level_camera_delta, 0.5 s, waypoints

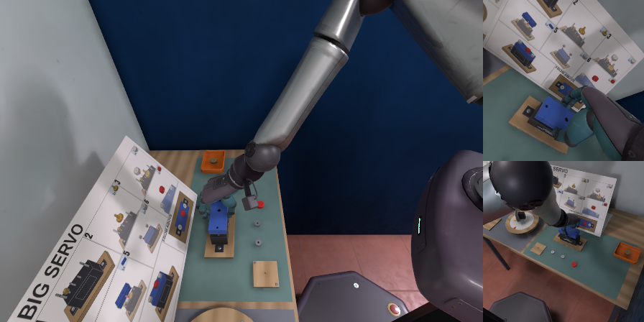R -77 527 345, 0 100 0, -100 0 1, 41, tips 15 18 124, 23 74 125, 6 74 125, -10 43 56, -22 42 51. Base. Camera 616, -2 69 73, 100 3 0

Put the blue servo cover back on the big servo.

R500519500501499500485t502521495i499488498m500489497r500500500l501500501 B500500500
